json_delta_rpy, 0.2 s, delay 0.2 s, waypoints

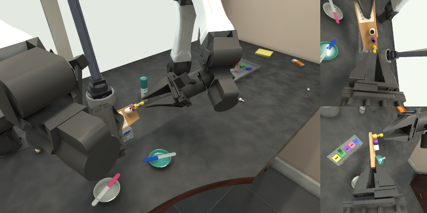R 291 -41 154, -29 64 -71, 44 75 50, 8. L 258 52 143, -45 -75 -49, -80 9 59, 20. Camera 623 -146 447, -66 43 -61, 54 84 0

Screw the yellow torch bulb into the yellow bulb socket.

{"right": {"position": {"x": -0.1, "y": -0.1, "z": -0.2}, "rotation": {"roll": -0.1, "pitch": 0.0, "yaw": 0.0}, "grip": 0.00}, "left": {"position": {"x": -4.6, "y": -7.8, "z": -4.2}, "rotation": {"roll": 0.1, "pitch": 0.4, "yaw": 0.1}, "grip": 0.07}}
